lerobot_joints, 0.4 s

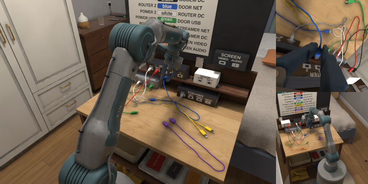R joints 8 34 75 18 69 -16, 673 -20 141, 7 28 -96, -5 96 27, 14. Torso joints 22. Base. Camera -169 -275 645, 74 37 -56, 41 -91 -5
{"j1.pos": 8.0, "j2.pos": 34.3, "j3.pos": 75.1, "j4.pos": 17.7, "j5.pos": 69.5, "j6.pos": -16.4, "grip.pos": 16, "t1.pos": 22.2, "forward.pos": 0.0, "left.pos": 0.0, "turn_left.pos": 0.0}

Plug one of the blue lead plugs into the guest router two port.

{"j1.pos": 8.3, "j2.pos": 37.5, "j3.pos": 70.5, "j4.pos": 17.3, "j5.pos": 66.8, "j6.pos": -4.6, "grip.pos": 9, "t1.pos": 22.1, "forward.pos": 0.0, "left.pos": 0.0, "turn_left.pos": 0.0}
